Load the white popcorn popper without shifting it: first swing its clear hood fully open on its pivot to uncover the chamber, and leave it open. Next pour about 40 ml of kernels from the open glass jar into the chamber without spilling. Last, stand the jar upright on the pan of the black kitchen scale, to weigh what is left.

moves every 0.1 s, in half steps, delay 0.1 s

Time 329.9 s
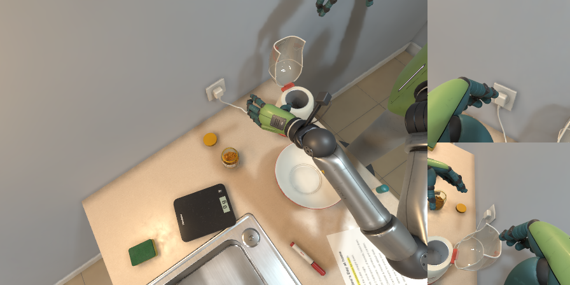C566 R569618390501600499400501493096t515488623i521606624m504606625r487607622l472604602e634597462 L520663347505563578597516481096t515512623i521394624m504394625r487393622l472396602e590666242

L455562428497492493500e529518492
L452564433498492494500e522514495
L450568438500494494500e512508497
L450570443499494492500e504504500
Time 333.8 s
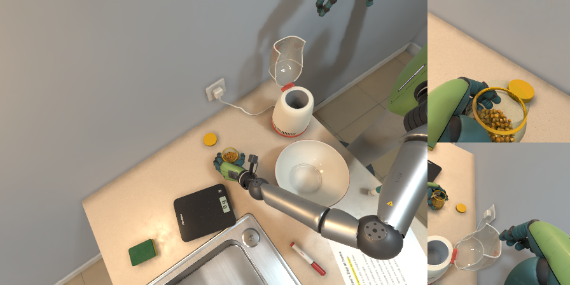C566 R569618390501600499400501493096t515488623i521606624m504606625r487607622l472604602e634597462 L485727329503566575600500496078t515499624i521406626m504406625r488406622l472404607e571657252

Lt500494500i500504500m500505500r500505500l501504502
Lt500495500i500504500m500505500r500505500l500504501
Lt500495500i500504500m500505500r500505500l500504501
Lt500495500i500504500m500505500r500505500l500504500
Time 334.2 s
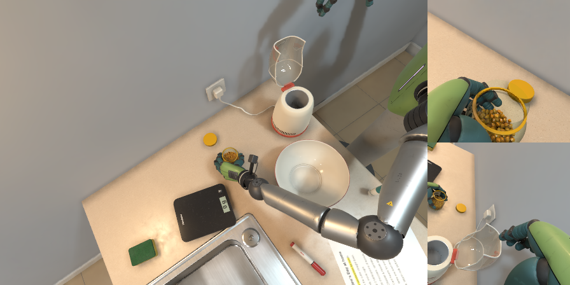C566 R569618390501600499400501493096t515488623i521606624m504606625r487607622l472604602e634597462 L485727329503566575600500496065t515492624i521411626m504412625r488412622l473411609e571657252

Lt499500500i500504500m499500500r499500500
Li500504500m500499500r500499500l499499499
Li500504500
Li500504500l499497498
Lt500493500i500502500m500502500r500501500l499499498
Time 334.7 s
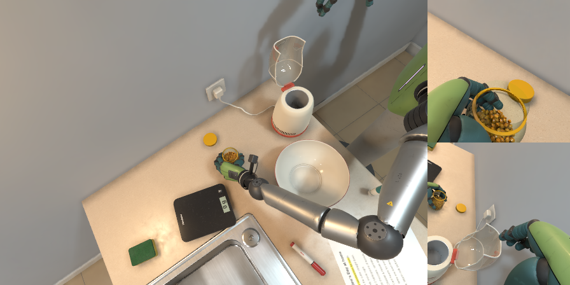C566 R569618390501600499400501493096t515488623i521606624m504606625r487607622l472604602e634597462 L485727329503566575600500496063t515493624i521417626m504412625r488412622l473417611e571657252

Lt501474497i500511499m500507499r500503500l499500498
Lt503458491i500520497m500512499r500505500
Lt504454487i499524496m500514498r500507500
L500498500t504454485i499525495m500516497r500508500
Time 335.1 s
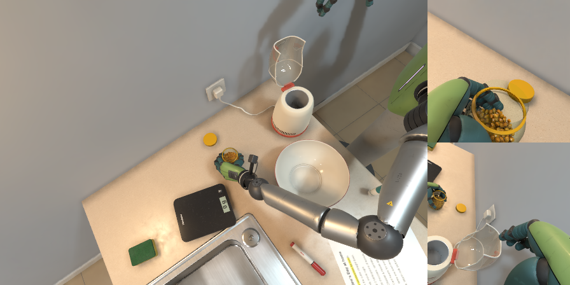C566 R569618390501600499400501493096t515488623i521606624m504606625r487607622l472604602e634597462 L485727329503566575600500496056t516488624i521420625m504413625r487412622l472418609e571657252

L502490499500500500500i499525495m500516497l500503500
L505478496
L509458490t503455485
L514440486498502501500r501508499l500504500
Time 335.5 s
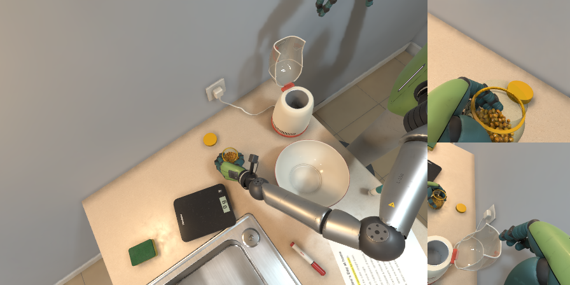C566 R569618390501600499400501493096t515488623i521606624m504606625r487607622l472604602e634597462 L486724328503566575600499496055t516487624i520420625m504414625r487413622l472419609e574657249

L527428491494512500500
L546420502487522501500
L560426514482532503500t503452484i500526495m501517497r501507500l501504500
L568436522478538505500
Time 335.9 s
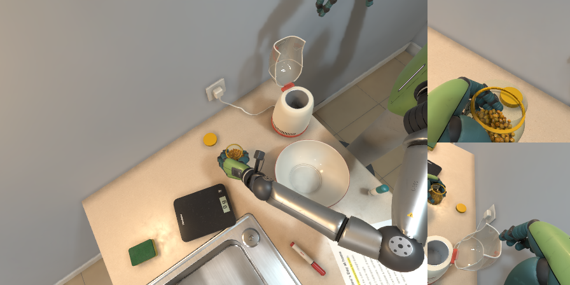C566 R569618390501600499400501493096t515488623i521606624m504606625r487607622l472604602e634597462 L494709328510570570599500485055t516487624i520420625m504415625r487414621l472420609e583658244

L571444529477542503500
L572446533477544503500
L573446534477544503500
L573446534477544503500
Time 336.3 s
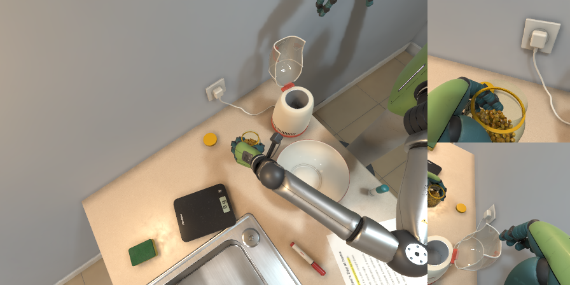C566 R569618390501600499400501493096t515488623i521606624m504606625r487607622l472604602e634597462 L510698333527581552590498457055t517488624i520421625m504415625r487414622l472421609e584658244

L573448534476542506500
L572450537474540506500
L569456540469536509500
L561464542466528512500
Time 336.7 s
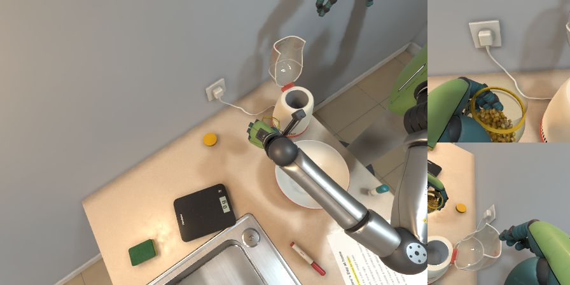C566 R569618390501600499400501493096t515488623i521606624m504606625r487607622l472604602e634597462 L525687339534590526574491434055t517488624i520421625m504415625r487414622l472421609e579656246

L550474542462518518500
L537486541460510523500
L526492537461504525500l501505501
L522492532461500525500
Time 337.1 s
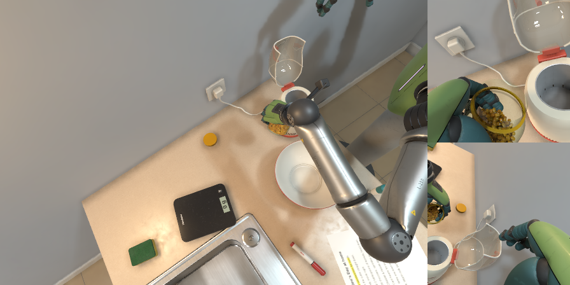C566 R569618390501600499400501493096t515488623i521606624m504606625r487607622l472604602e634597462 L535683346522598496568482429055t517487624i520421625m504415625r487414622l472421609e568651254

L521490528461500527500e442458557
L517490525461500527500l500502500e444454563
L514492522460500528500e447448570
L512496519459502526500e451450575
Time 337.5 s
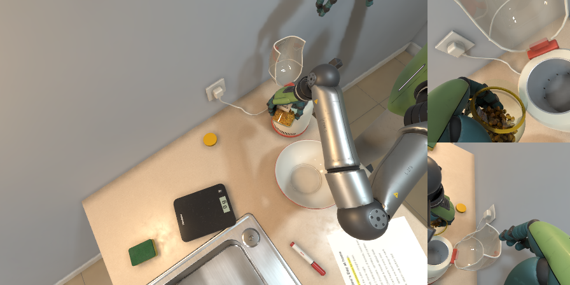C566 R569618390501600499400501493096t515488623i521606624m504606625r487607622l472604602e634597462 L538681351502595468573477436055t518488624i520421625m504415625r487414622l472421609e556641268

L508496514461502525500e456454577
L507496512461500525500e460458580
L507496512464500524500e469456576
L506496510470502521500e482452566
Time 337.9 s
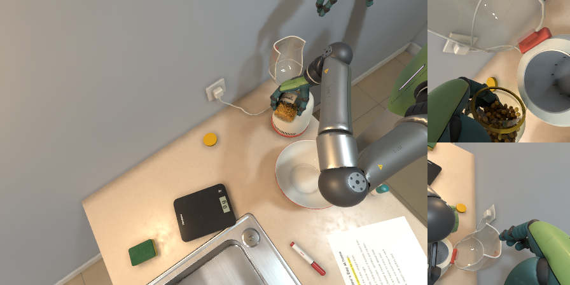C566 R569618390501600499400501493096t515488623i521606624m504606625r487607622l472604602e634597462 L539680353485580443578474443055t518488624i521421625m504415625r487414622l472421609e548632284

L504496505478500516500e492456549
L503496503486500508500e498468531
L501498502493500503500e500482515
hold
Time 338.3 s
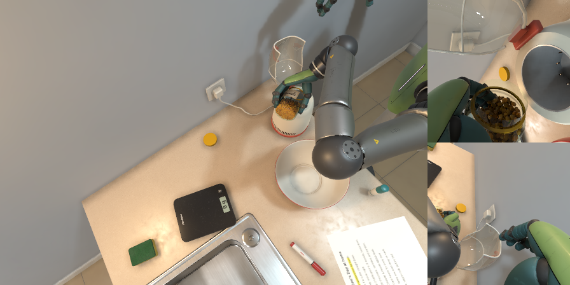C566 R569618390501600499400501493096t515488623i521606624m504606625r487607622l472604602e634597462 L540679353477569432580474446055t518488624i521421625m504415625r487414622l472421609e547625292

hold
hold
hold
hold
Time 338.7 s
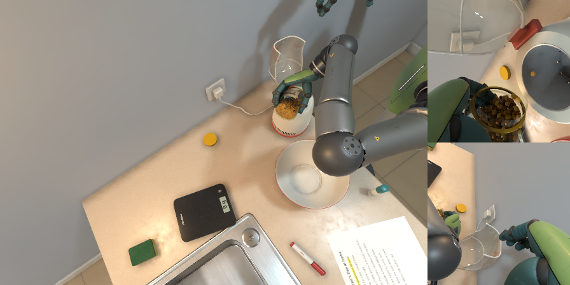C566 R569618390501600499400501493096t515488623i521606624m504606625r487607622l472604602e634597462 L539679353477569431580474446055t518488624i521421625m504415625r487414622l472421609e547625292

hold
hold
hold
hold
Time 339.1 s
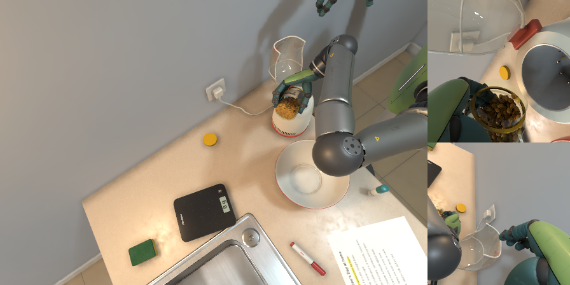C566 R569618390501600499400501493096t515488623i521606624m504606625r487607622l472604602e634597462 L540679353477569432580473446055t518488624i521421625m504415625r487414622l472421609e547625292

hold
L502500499493502503500e500488511
L503500497487502505500e500478522
L505498496483502507500e501474528
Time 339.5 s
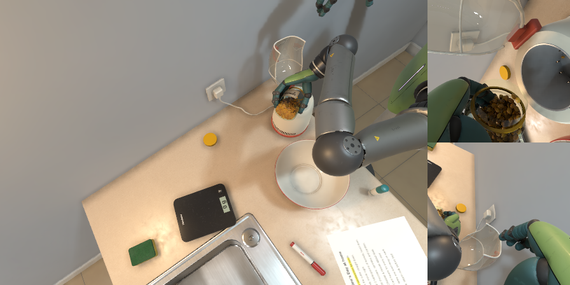C566 R569618390501600499400501493096t515488623i521606624m504606625r487607622l472604602e634597462 L540679353476568430580473446055t518488624i521421625m504415625r487414622l472421609e547624293

L506498498482502510500e502470532
L506496504478502514500e506452556
L506492510471502519500e512434582
L507490512468500522500e522428599
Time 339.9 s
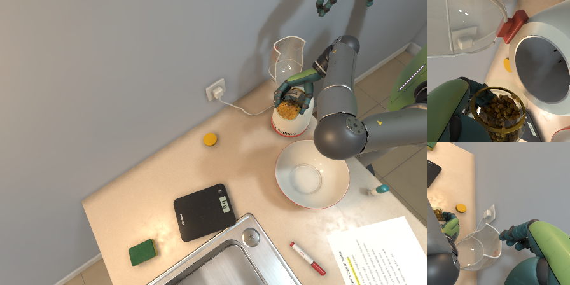C566 R569618390501600499400501493096t515488623i521606624m504606625r487607622l472604602e634597462 L540679352470555422581472449055t518488624i521421625m504415625r487414622l472421609e548617301

L507490512470500521500e521446595
L505494507483500511500e511476556
L503498501496500502500
L497502493513500490500
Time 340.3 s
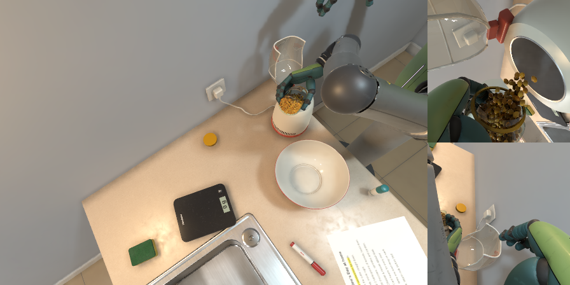C566 R569618390501600499400501493096t515488623i521606624m504606625r487607622l472604602e634597462 L541676354464534413585474454055t518488624i521421625m504415625r487414622l472421609e551606319

L494506490525500483500
L493508488532500478500
L494508490532500478500
L494508492532500478500
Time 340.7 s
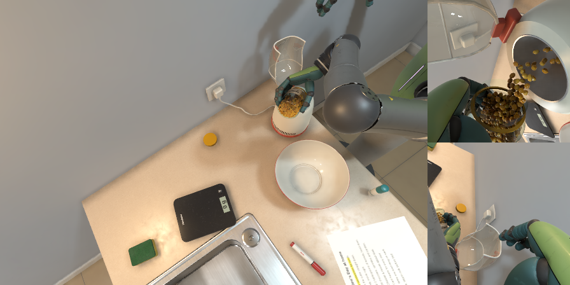C566 R569618390501600499400501493096t515488623i521606624m504606625r487607622l472604602e634597462 L541678353469551420582472450055t518488624i521421625m504415625r487414622l472421609e551609306

L494508492532500478500
L494508492535500479500e516538415
L494506492533500480500
L495504493527500482500
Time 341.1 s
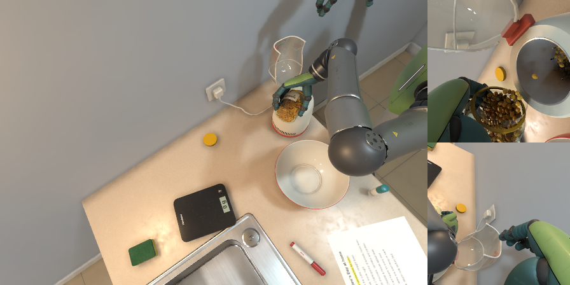C566 R569618390501600499400501493096t515488623i521606624m504606625r487607622l472604602e634597462 L540681351480575437576472442055t518488624i521421625m504415625r487414622l472421609e554619283

L496502495520500485500
L497500499512500493500
hold
hold
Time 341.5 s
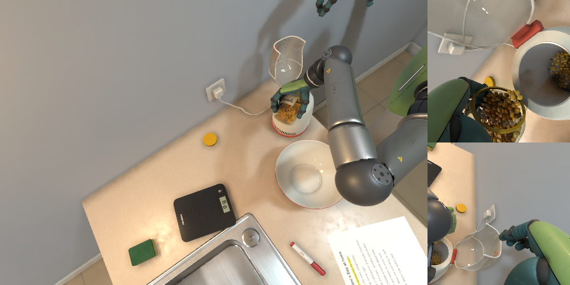C566 R569618390501600499400501493096t515488623i521606624m504606625r487607622l472604602e634597462 L539682351487584447574472439055t518488624i521421625m504415625r487414622l472421609e556623277

hold
hold
hold
L499500498508500492500
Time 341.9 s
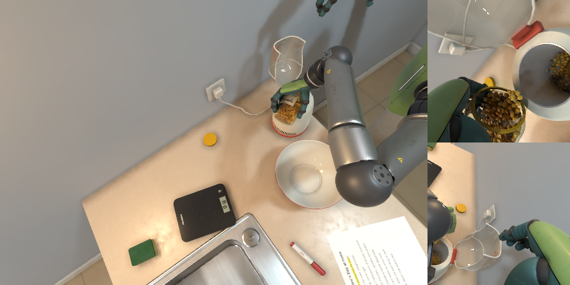C566 R569618390501600499400501493096t515488623i521606624m504606625r487607622l472604602e634597462 L539682351487584447574473439055t518488624i521421625m504415625r487414622l472421609e556624276

L498500494520500485500
L493500488532500478500
L489500485539500473500
L484500478542500471500
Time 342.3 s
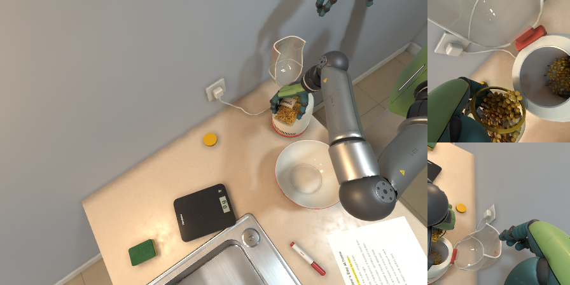C566 R569618390501600499400501493096t515488623i521606624m504606625r487607622l472604602e634597462 L539683350499592462571474434055t518488624i521421625m504415625r487414622l472421609e561635264

L479500472544500471500
L474500463547498472500
L468504459544492475500
L455510449542480482500
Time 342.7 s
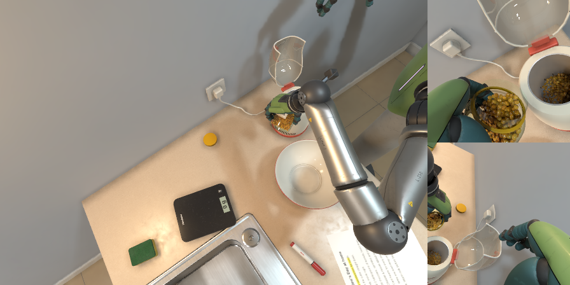C566 R569618390501600499400501493096t515488623i521606624m504606625r487607622l472604602e634597462 L535683345517598489566480428055t518488624i521421625m504415625r487414622l472421609e569648253

L443516442537468491500
L434520436528458499500e556564472
L433522439519454505500
L431522438516450508500
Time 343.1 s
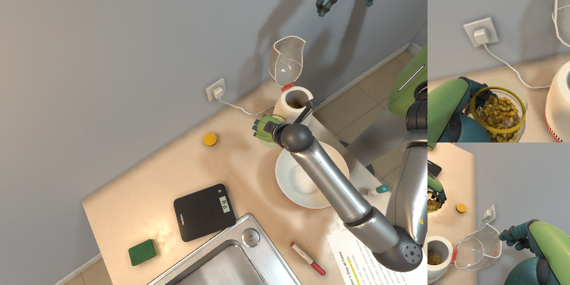C566 R569618390501600499400501493096t515488623i521606624m504606625r487607622l472604602e634597462 L522687333523595523582494443055t518488624i521421625m504415625r487414622l472421609e584665244

L432524437515450509500
L433524439515450509500e533532491
L431524440516448508500e526528495
L431522440516448508500e520522496
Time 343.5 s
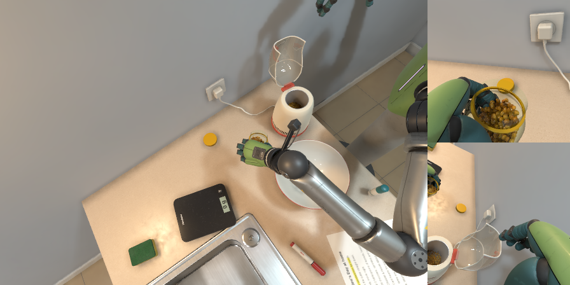C566 R569618390501600499400501493096t515488623i521606624m504606625r487607622l472604602e634597462 L506693320505591540597504477055t518488624i521421625m504415625r487414622l472421609e592672242

L434524441515450509500e514514498
L431524440515450509500e506510500
L433522444515450509500e499494498
L433522444515450509500e491480499
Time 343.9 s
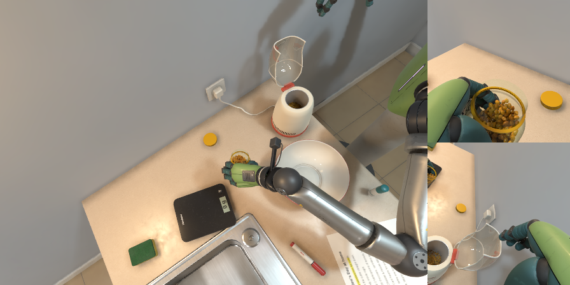C566 R569618390501600499400501493096t515488623i521606624m504606625r487607622l472604602e634597462 L492697309486586549599510511055t517488624i520421625m504415625r487414622l472421609e594674242

L430522442515448509500e483466501
L432522446515450509500e471458503
L432522446516448508500e463452509
L434522445516450508500e452452516
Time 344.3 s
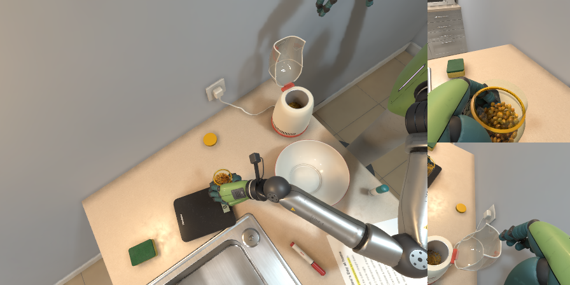C566 R569618390501600499400501493096t515488623i521606624m504606625r487607622l472604602e634597462 L475703295460578548585512552055t517488624i520421625m504415625r487414622l472421609e588665242

L432522446515450509500e443454524
L430524447515448509500e433458532
L430526451515448509500
L436534455514454507500
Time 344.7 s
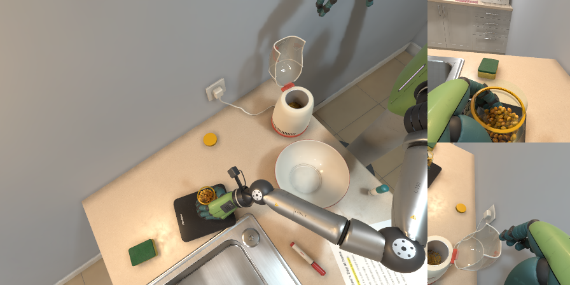C566 R569618390501600499400501493096t515488623i521606624m504606625r487607622l472604602e634597462 L461708284441571540563509577055t517488624i520421625m504415625r487414622l472421609e579658246

L447542462511460506500
L467550479508476503500e453502537
L487552495503490501500
L500542500
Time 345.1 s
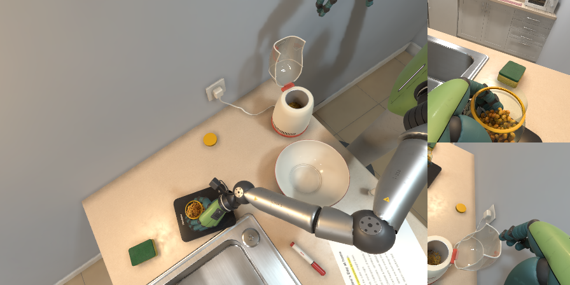C566 R569618390501600499400501493096t515488623i521606624m504606625r487607622l472604602e634597462 L450718276429565528539503592055t517488624i520421625m504415625r487414622l472421609e566657256

L502524504
L501514502
L500508500
hold
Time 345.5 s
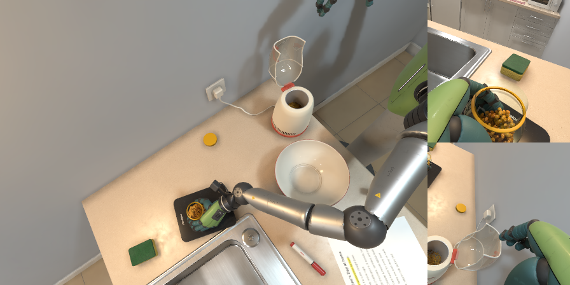C566 R569618390501600499400501493096t515488623i521606624m504606625r487607622l472604602e634597462 L450723276429565527539503592054t518487624i521421625m504415625r487414622l472421609e564657258

hold
hold
hold
hold
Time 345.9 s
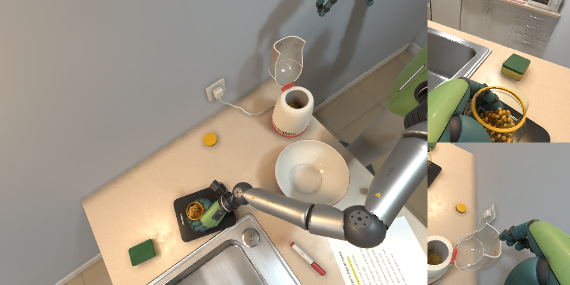C566 R569618390501600499400501493096t515488623i521606624m504606625r487607622l472604602e634597462 L450723276429565527539503592055t518488624i521421625m504415625r487414622l472421609e564657258

hold
Li500527495l501503500
L501508502t501458489i500522497m500513498r500504500l501500500
Lt498482500i500504502m500501500r500496501l499491500
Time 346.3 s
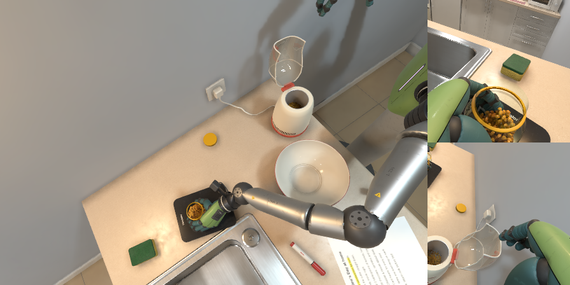C566 R569618390501600499400501493096t515488623i521606624m504606625r487607622l472604602e634597462 L450723275429565527538503592054t518488624i521421625m504415625r487414622l472421609e564657258

Lt497510502i499489501m499489500r500491500l497482497
Lt497517500i499484500m499485499r500489499l500485497
Lt496519498i499483498m500486499r500489499
Lt498513498i500485498m500494500l501496498
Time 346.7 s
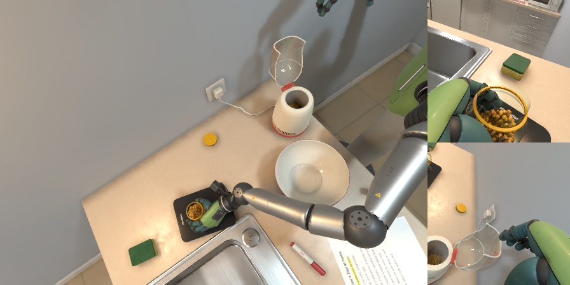C566 R569618390501600499400501493096t515488623i521606624m504606625r487607622l472604602e634597462 L450724275429565527538503592074t516497626i521409626m504405625r487406622l471404607e564657258

Lt500504500i500495500
Lt501499501i500502501
L504498498m500501500
L511494495t500498500i500503500l500498499
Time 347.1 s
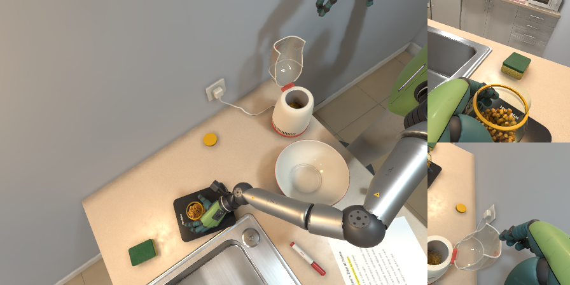C566 R569618390501600499400501493096t515488623i521606624m504606625r487607622l472604602e634597462 L450724276429565527539503592094t515508624i521399625m504399625r487399621l472402606e564657257

L525486492t500494501i500503501m500502500
L541478485t500485502i500507501m500504500
L552472480t500502500i500499500m500499500
L558464478m500498500
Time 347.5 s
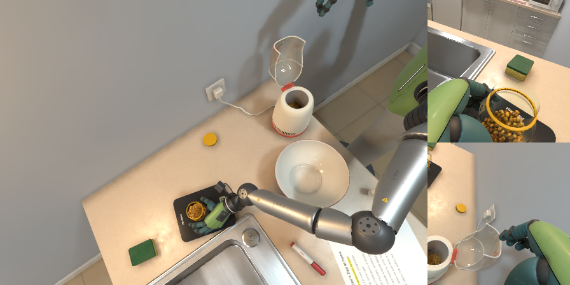C566 R569618390501600499400501493096t515488623i521606624m504606625r487607622l472604602e634597462 L455721274429565527538503592083t515500626i521403626m504402625r487399621l472401605e569657253

L558456478
L558450478
L552450480
L543456484
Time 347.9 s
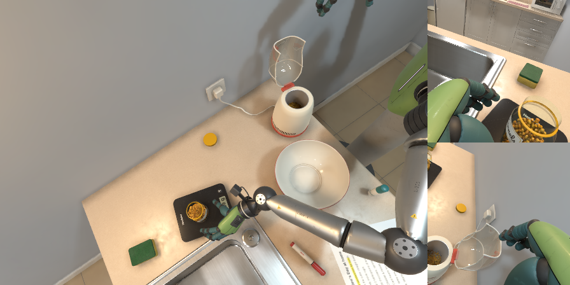C566 R569618390501600499400501493096t515488623i521606624m504606625r487607622l472604602e634597462 L469710268429565527538504592091t515506625i521400626m504400625r487399621l472401605e588658242

L530468489
L520478491
L509488496
hold
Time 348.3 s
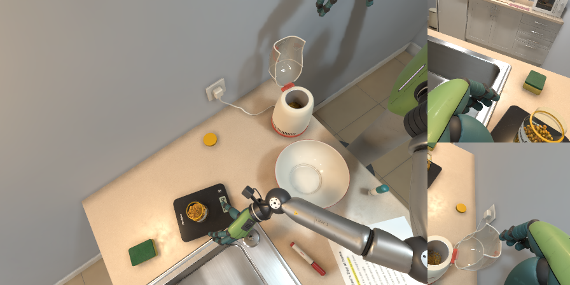C566 R569618390501600499400501493096t515488623i521606624m504606625r487607622l472604602e634597462 L475704266429565527538503592092t515507625i521400626m504400625r487399621l472401605e594658239

hold
hold
hold
hold
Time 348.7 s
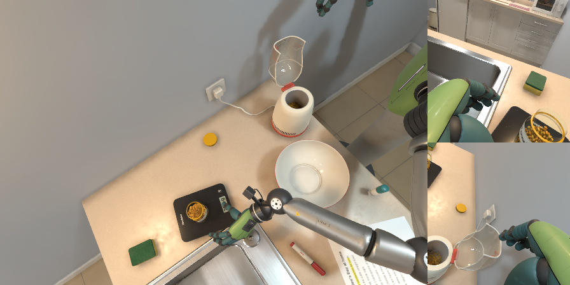C566 R569618390501600499400501493096t515488623i521606624m504606625r487607622l472604602e634597462 L475704266429565527538503592092t515507625i521400626m504400625r487399621l472401605e594658239

hold
hold
hold
hold
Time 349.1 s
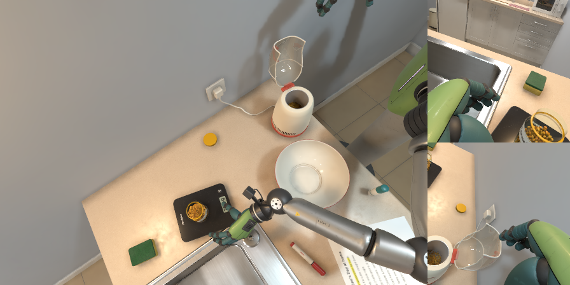C566 R569618390501600499400501493096t515488623i521606624m504606625r487607622l472604602e634597462 L475704266429565527538503592092t515507625i521400626m504400625r487399621l472401605e594658239

done
